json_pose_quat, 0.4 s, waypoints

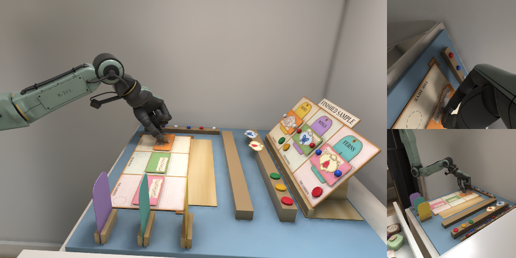R 589 72 46, 42 -38 -82, 52 84 -13, 0, tips 20 40 148, 23 57 148, 8 53 81, -13 50 72. Camera 440 -684 378, 30 88 -37, 95 -31 4
{"arm": {"position": [0.589, 0.072, 0.046], "rotation": [0.263, 0.245, 0.923, -0.139], "gripper": 0.000, "thumb": [0.020, 0.040, 0.148], "index": [0.023, 0.057, 0.148], "middle": [0.008, 0.053, 0.081], "ring": [-0.013, 0.050, 0.072]}}

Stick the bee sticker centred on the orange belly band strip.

{"arm": {"position": [0.590, 0.072, 0.038], "rotation": [0.262, 0.245, 0.923, -0.138], "thumb": [0.020, 0.044, 0.147], "index": [0.024, 0.054, 0.148]}}
